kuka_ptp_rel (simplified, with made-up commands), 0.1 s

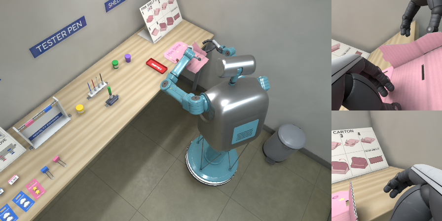R joints 50 14 -8 101 34 -56 47, 717 -150 854, 41 74 -54, 91 -32 24, 69, tips 15 5 124, 21 89 126, 4 89 126. L joints 82 17 -53 93 34 -71 31, 683 7 843, 25 -13 -96, -85 45 -29, 22, tips 15 -28 124, 21 -65 125, 4 -66 125. Torso joints 110. Base. Camera -481 756 2143, 48 -24 -84, -37 -93 5

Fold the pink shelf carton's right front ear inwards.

R: PTP_REL {A1 -0.63, A2 -0.15, A3 0.32, A4 1.13, A5 -0.17, A6 -1.18, A7 1.24}
R: GRIP(71.7)
L: GRIP(33.4)
L: SET_thumb({thumb_x -0.7, thumb_y -1.2, thumb_z -0.5})
